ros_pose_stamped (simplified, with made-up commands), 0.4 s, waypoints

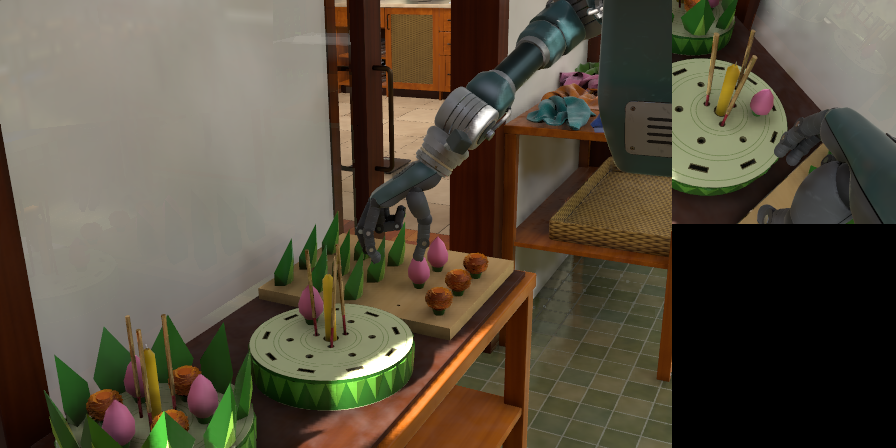R 433 -93 143, -7 16 -98, 90 44 0, 47, tips 15 16 124, 24 78 126, 6 78 125, -10 40 66, -22 39 59. Base. Camera -68 937 601, 48 -81 -34, -87 -49 -4
pose: {position: {x: 0.4326, y: -0.0932, z: 0.1431}, orientation: {x: -0.527, y: -0.846, z: -0.047, w: 0.074}}
gripper: {position: 0.0473}
thumb: {thumb_x: 0.0152, thumb_y: 0.0155, thumb_z: 0.1242}
index: {index_x: 0.0237, index_y: 0.0777, index_z: 0.1255}
middle: {middle_x: 0.0062, middle_y: 0.0779, middle_z: 0.1254}
ring: {ring_x: -0.0097, ring_y: 0.0403, ring_z: 0.0658}
little: {little_x: -0.0215, little_y: 0.0394, little_z: 0.0591}
base: {forward: 0.0000, left: 0.0000, turn_left: 0.000}

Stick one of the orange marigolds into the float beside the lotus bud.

pose: {position: {x: 0.3866, y: -0.1436, z: 0.1113}, orientation: {x: -0.502, y: -0.860, z: -0.045, w: 0.075}}
gripper: {position: 0.0471}
thumb: {thumb_x: 0.0153, thumb_y: 0.0155, thumb_z: 0.1243}
ring: {ring_x: -0.0097, ring_y: 0.0404, ring_z: 0.0653}
little: {little_x: -0.0212, little_y: 0.0393, little_z: 0.0584}
base: {forward: 0.0000, left: 0.0001, turn_left: 0.000}
